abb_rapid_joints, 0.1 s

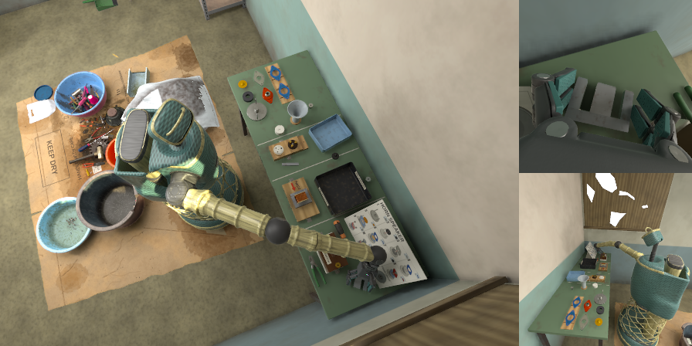R joints 108 20 15 38 121 80 106, 977 -591 32, -16 -58 -80, -97 24 2, 97. Torso joints 486. Base. Camera 518 -550 1648, -5 31 -95, 100 6 -3
MoveAbsJ [107.9,19.6,15.4,37.5,120.8,80.3,106.0], vmax, fine, tool0;
g_MoveTo 97.3;
Set_torso [485.9];
Set_base [0.0,0.0,0.0];

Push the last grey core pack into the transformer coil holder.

MoveAbsJ [110.1,19.4,15.8,37.3,120.6,82.4,104.7], vmax, fine, tool0;
g_MoveTo 83.0;
